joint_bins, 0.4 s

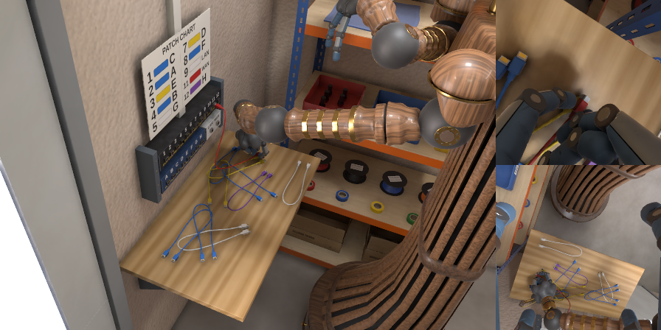R joints -73 103 58 137 -131 -112 -138, 356 -166 592, -19 15 -97, 43 90 5, 195, tips 0 -110 179, 109 0 179, 0 109 179, -109 0 179. L joints 1 73 -114 61 -75 49 -57, 663 -187 31, -13 -33 -94, -33 -88 35, 0, tips 0 -21 148, 17 0 179, 0 24 105, -17 0 179. Torso joints 490. Base. Camera 266 1226 1254, 22 -72 -66, -94 -34 5

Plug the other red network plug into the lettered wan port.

128 128 128 128 128 128 128 255 128 128 128 128 128 128 128 128 128 128 128 128 147 102 156 115 154 130 70 0 128 128 126 128 128 128 128 128 128 128 128 128 128 128 128 128
